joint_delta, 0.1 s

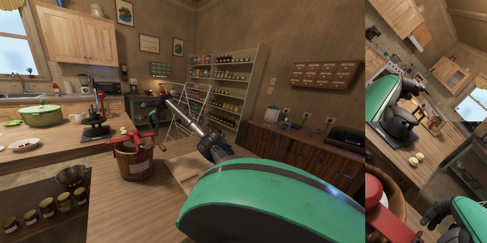R joints 61 64 -25 66 53 -77 8, 551 -600 1075, -2 -5 -100, 93 -36 0, 45, tips 15 16 125, 23 77 126, 6 77 125, -10 41 64, -22 39 58. L joints 18 -4 13 134 13 -45 67, 529 255 1245, 83 -54 9, -51 -82 -25, 96, tips 15 12 123, 21 -106 124, 4 -106 125, -13 -107 122, -28 -104 102. Torso joints 282. Base. Head -60 18. Camera 76 -81 1385, 45 -82 -35, -86 -50 7

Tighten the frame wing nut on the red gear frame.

R494508521470623527169500t500500500i500500500m500501501r500500501l500500501 L500500500500499500500500 B500500500 E501500
